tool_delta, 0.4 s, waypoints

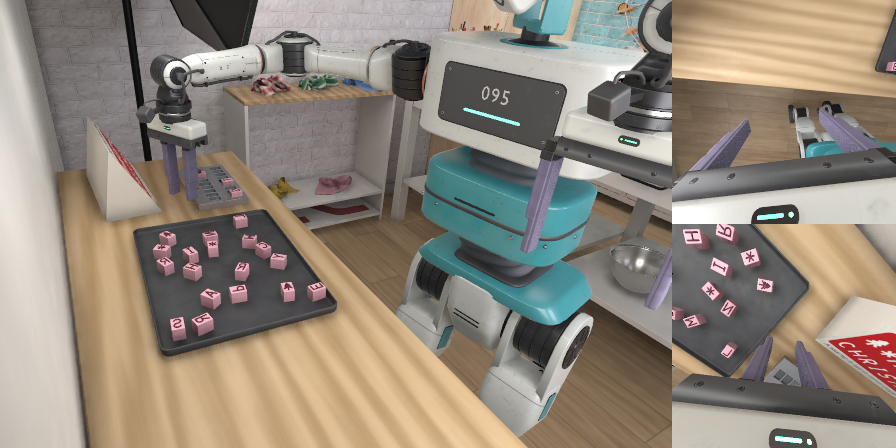R -316 454 955, 0 100 1, -87 0 50, 42. L 304 276 443, 0 100 0, -68 0 73, 128. Base. Camera 530, 3 48 88, 100 -6 0

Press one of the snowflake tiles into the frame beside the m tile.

R636422513500500454500 L500500499500500500500
